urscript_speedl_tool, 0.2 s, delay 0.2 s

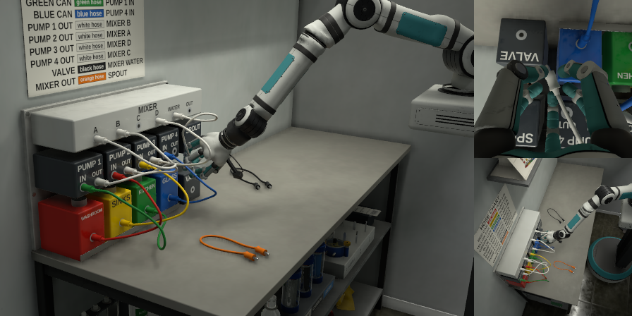R -115 501 1552, -65 65 39, -76 -58 -30, 31, tips 0 -25 147, 24 -8 147, 14 19 147, -13 19 147, -24 -8 147. Base. Camera 641, 1 29 96, 100 -3 0

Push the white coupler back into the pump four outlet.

speedl(in_tool([0.000, 0.000, 0.000, 0.00, 0.00, 0.00]), a=5)
rq_move(233)
set_thumb([0.000, 0.020, 0.000])
set_index([-0.014, 0.006, 0.000])
set_middle([-0.016, -0.019, 0.001])
set_ring([0.013, -0.014, 0.001])
set_little([0.014, 0.004, 0.000])
set_base([0.000, 0.000, 0.00])
